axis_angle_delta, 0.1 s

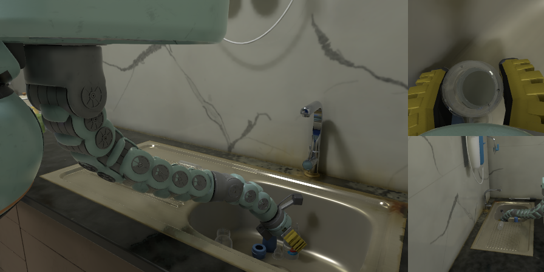R 705 -295 59, 51 -43 -74, -64 -77 0, 43. Camera -72 -527 580, 79 55 -28, 58 -82 1

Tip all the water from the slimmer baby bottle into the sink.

position: 0.0 0.0 1.7; rotation: -0.96 -0.04 -0.29 0.1; gripper: 3.8
